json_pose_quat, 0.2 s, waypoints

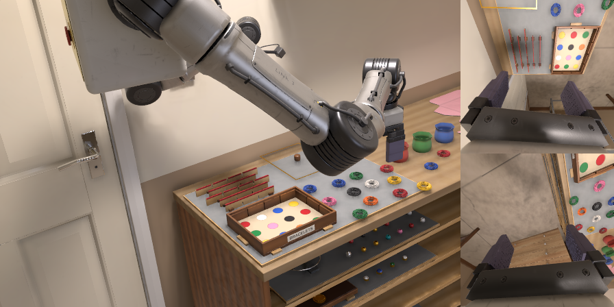R 529 -79 305, 0 0 -100, 0 100 0, 94. L 378 335 349, 0 0 -100, 0 -100 0, 94. Base. Camera -114 -1055 864, 25 87 -43, 94 -33 -11
{"right": {"position": [0.529, -0.079, 0.305], "rotation": [0.001, 0.000, 1.000, 0.000], "gripper": 0.094}, "left": {"position": [0.378, 0.335, 0.349], "rotation": [0.000, 1.000, 0.000, 0.001], "gripper": 0.094}, "base": [0.000, 0.000, 0.000]}

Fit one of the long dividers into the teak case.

{"right": {"position": [0.526, -0.078, 0.303], "rotation": [0.000, 0.000, 1.000, 0.000]}, "left": {"position": [0.375, 0.336, 0.348], "rotation": [0.000, 1.000, 0.000, 0.000]}, "base": [0.007, 0.001, -0.017]}
